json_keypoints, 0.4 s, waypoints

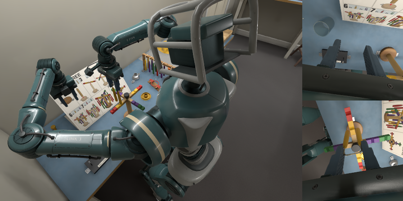R 367 106 318, 0 0 -100, 99 13 0, 33. L 500 285 256, 0 -1 -100, 1 -100 1, 46. Base. Camera -150 354 851, 47 -44 -76, -70 -71 -3
{"right": {"points": [367.0, 106.1, 437.5, 340.6, 102.4, 317.5, 393.6, 109.4, 317.6]}, "left": {"points": [499.8, 286.0, 375.8, 500.3, 252.4, 256.0, 499.5, 318.2, 255.6]}, "base": [0.0, 0.0, 0.000]}

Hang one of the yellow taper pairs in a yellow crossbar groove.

{"right": {"points": [364.4, 106.1, 429.9, 339.8, 103.4, 309.7, 390.5, 110.4, 310.1]}, "left": {"points": [500.1, 286.0, 375.6, 500.5, 252.4, 255.8, 499.7, 318.2, 255.4]}, "base": [0.0, -0.2, 0.000]}
